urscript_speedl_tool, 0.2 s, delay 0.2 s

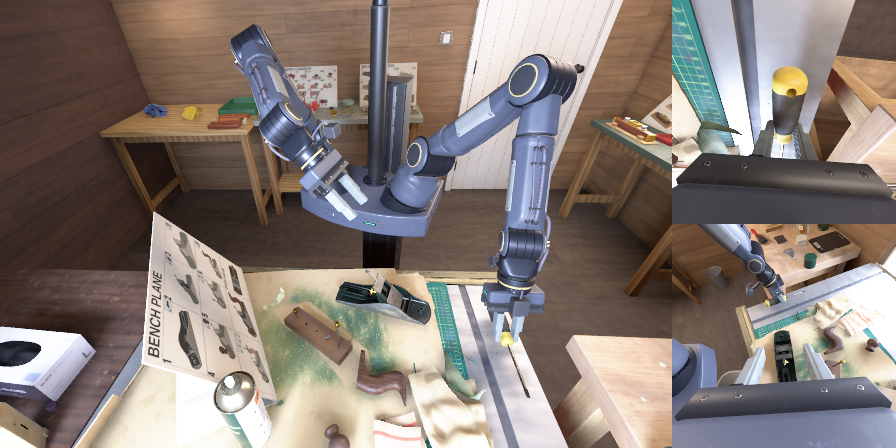R 25 362 553, 64 71 -29, -41 0 -91, 54. L 354 636 413, -3 94 -34, 100 1 -8, 26. Base. Camera 670, -3 59 80, 100 5 0

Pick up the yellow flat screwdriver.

speedl(in_tool([0.000, 0.000, 0.000, 0.00, 0.00, 0.00]), a=5) # right
rq_move(129) # right
speedl(in_tool([-0.054, -0.039, -0.196, -0.11, 0.19, -0.34]), a=5) # left
rq_move(255) # left
set_base([0.000, 0.000, 0.00])
